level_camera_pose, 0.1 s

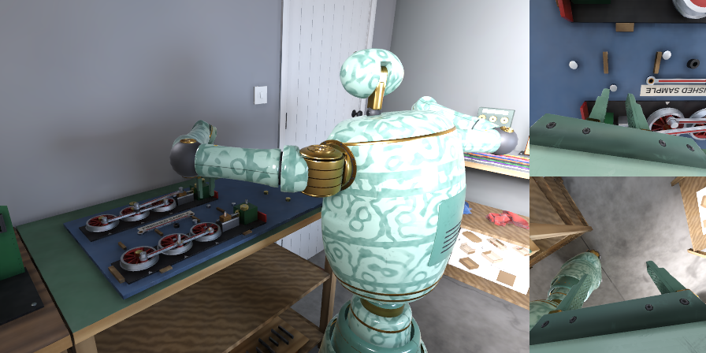R 623 377 1293, 0 100 2, 88 -1 48, 98. L -199 438 1051, 0 100 -1, -86 -1 -52, 30. Base. Camera 508, 0 33 94, 100 -1 0
R656594573500600502588499548098 L450609513500600499414499448030 B500500500

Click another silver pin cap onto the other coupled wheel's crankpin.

L451613514499600499414499449030
